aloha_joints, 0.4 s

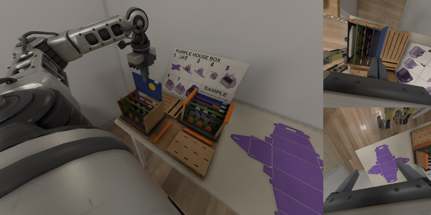R joints -8 131 35 99 -45 103 -150, 341 -316 427, 0 0 -100, 0 100 0, 110. L joints 95 84 -80 110 -86 101 124, 370 407 229, 5 1 -100, 99 12 5, 2. Torso joints 426. Base. Head 43 45. Camera 99 56 482, 52 48 -71, 68 -73 0
[1.651, 1.458, -1.396, 1.925, -1.506, 1.767, 2.165, 0.02, -0.132, 2.281, 0.605, 1.722, -0.790, 1.790, -2.627, 1.00, 0.426, 0.000, 0.000, 0.000, 0.752, 0.784]

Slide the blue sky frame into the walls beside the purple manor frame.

[1.549, 1.433, -1.449, 1.891, -1.551, 1.669, 2.151, 0.00, -0.132, 2.281, 0.605, 1.722, -0.790, 1.790, -2.627, 1.00, 0.426, 0.000, 0.000, 0.000, 0.751, 0.784]
